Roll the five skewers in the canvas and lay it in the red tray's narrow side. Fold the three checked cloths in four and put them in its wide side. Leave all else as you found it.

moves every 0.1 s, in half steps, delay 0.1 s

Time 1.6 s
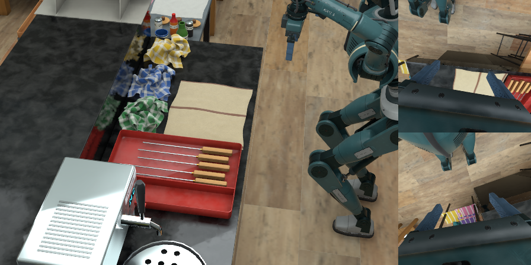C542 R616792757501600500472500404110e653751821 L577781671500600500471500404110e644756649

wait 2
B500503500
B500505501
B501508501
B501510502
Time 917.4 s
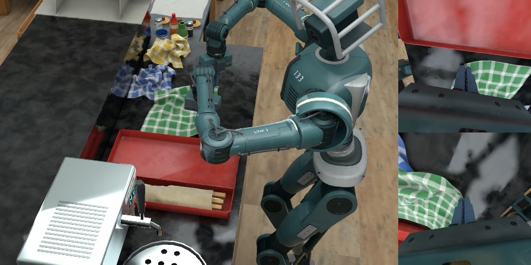C542 R513824672498599487589508546003e557768741 L502825619500600500403500526003e511775544

R504474498492510502500 L499468497
R504474498493516500500 L497468498500508500500
R504472498493522500500e514486507 L491468499500514500500
R504470498493526500500 L486468500500516500500
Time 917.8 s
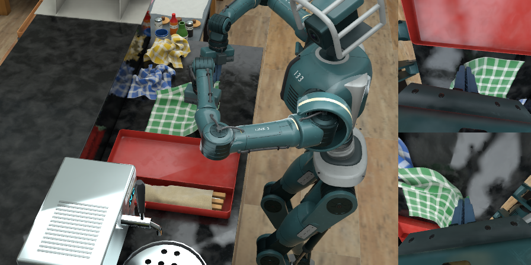C542 R514818672495598482593511535003e560767743 L501817618500600500405500530003e511771544

R505468496494528498500 L482468502500514500500
R504466493494528498500 L476466503500516500500
R504464493493526500500 L473466501500516500500
R504466493493526500500 L472464503500516500500
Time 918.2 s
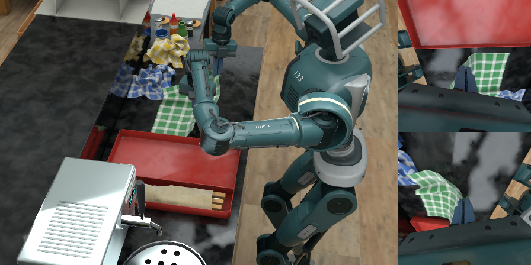C542 R515810670492597478598512515003e562763744 L497810618501600500409501541003e511768546

R506464492493526500500 L468464505499516502500
R506464492493526500500 L468466505499516502500
R506464492493526500500 L466466504500516500500
R507466490493528500500 L471466504502516501500e503468514
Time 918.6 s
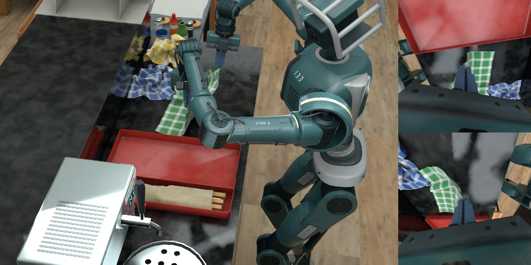C542 R516802669487596475599512494003e564761745 L490802619501600500415501552003e511765549

R507468490494526498500 L473468504499516502500e505460513
R506468487496524499500 L473468504499518502500e504468515
R507468486500524500500 L476468508500520500500
R509468480500522500500e495468487 L474468509500522500500
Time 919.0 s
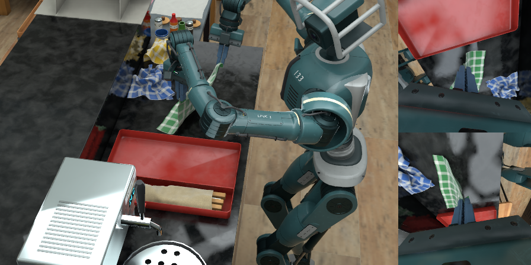C542 R517795666482595475596511474003e565757744 L484795620500600499423501563003e511758552

R509466477500522500500 L476468510500522500500e503476524
R510468475500522500500 L475466512502522501500e506470523
R511468473500522500500 L475466515502524501500e506470531
R510468471500522500500 L475468515499522502500
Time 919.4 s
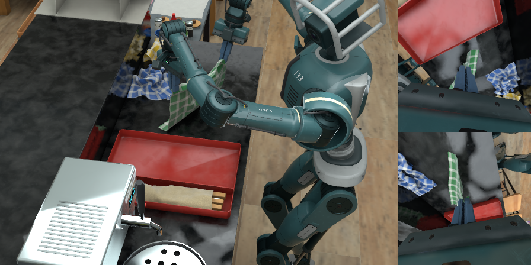C542 R520788661478595479590511458003e563750741 L478788622500600500435500576003e512753558

R510468471500524500500 L477468516499522502500
R510470471498524499500 L477470516500522500500
R509472472498522499500 L480474515500522500500
R510476475500522500500 L481476514499522502500
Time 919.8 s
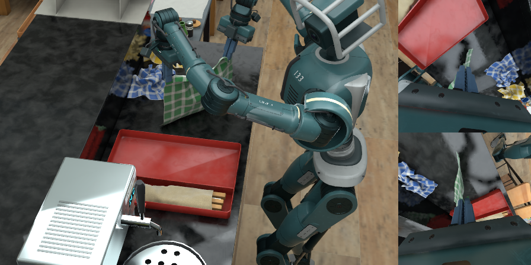C542 R522781655475595483581511442003e561743735 L473781626501600500449500586003e513749566

R509478477499522502500 L484476513499524502500
R506482480499522502500 L486480510500524500500
R505486486500520500500 L490486508500520500500
R503492492500512500500 L493494503502512501500
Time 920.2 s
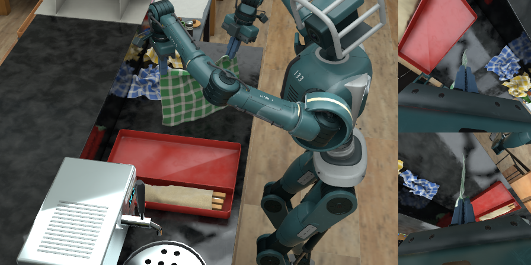C542 R524777651472595487571511431003e559737730 L470777628500600500463501593003e514747573

L497498501
hold
hold
hold
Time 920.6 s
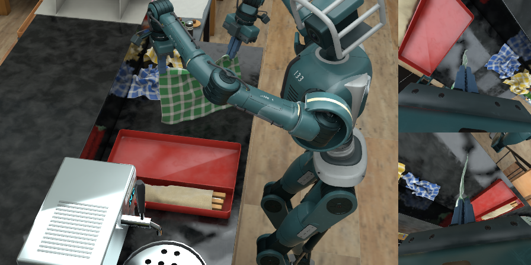C542 R524776650471595488568512427003e559735728 L469776628500600500468500595003e514747574

hold
R500500500501502498500
hold
R500500500500500500500
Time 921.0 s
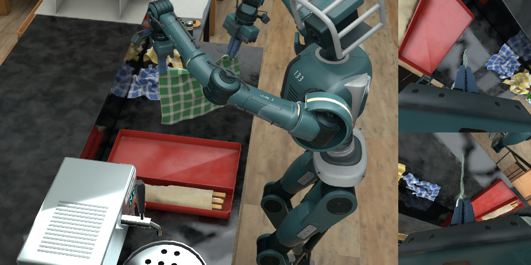C542 R524776650472595489567511427003e559735728 L469776628500600500468500595003e514747574

hold
hold
hold
hold
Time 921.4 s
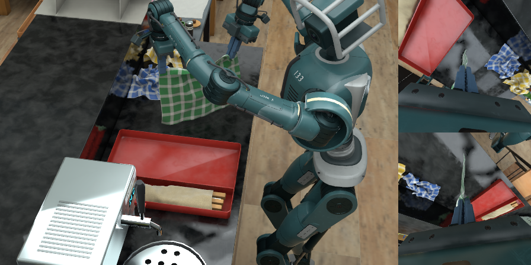C542 R524776650471595489567511427003e559735728 L469776628500600500468500595003e514747574

hold
hold
hold
hold
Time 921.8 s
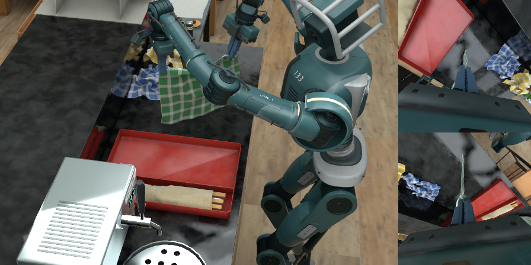C542 R524776650472595489567511427003e559735728 L469776628500600500468500595003e514747574

hold
hold
hold
hold
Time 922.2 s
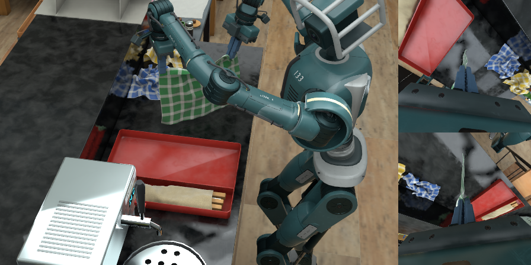C542 R524776650472595489567511427003e559735728 L469776628500600500468500595003e514747574

hold
B499499500
B495493501
B489485502
B484477503
B481472503
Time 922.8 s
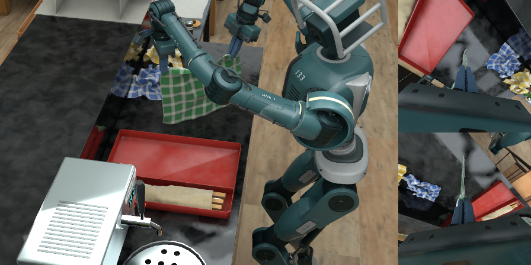C542 R526776652472595489568511427003e561735731 L472776630500600501467499595003e517747576

B481472503
B484476502
B488483502
B494492501
